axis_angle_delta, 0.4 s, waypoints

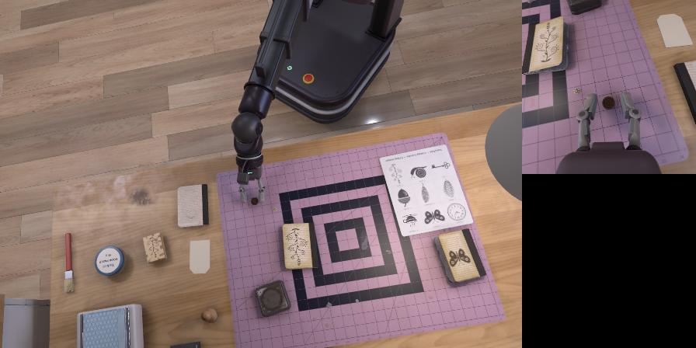R 833 308 31, 60 42 -68, 58 -82 0, 34. Camera 970 588 1061, -19 -28 -94, -59 80 -12

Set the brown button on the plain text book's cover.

position: -0.1 0.2 -0.8; rotation: -0.52 0.85 -0.02 3.4
